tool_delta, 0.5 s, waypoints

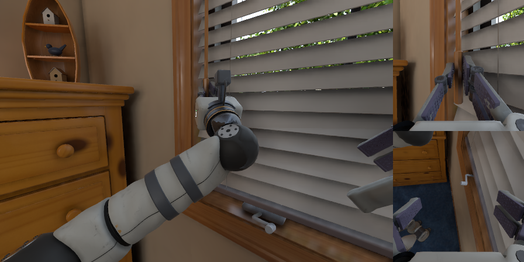R 206 90 199, -38 73 57, 75 -12 65, 120. L 26 -26 455, -13 -40 91, 99 0 14, 16. Camera 1220, 0 17 99, 100 0 0

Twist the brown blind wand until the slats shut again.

R500500500500500500501 L499497502469499487510
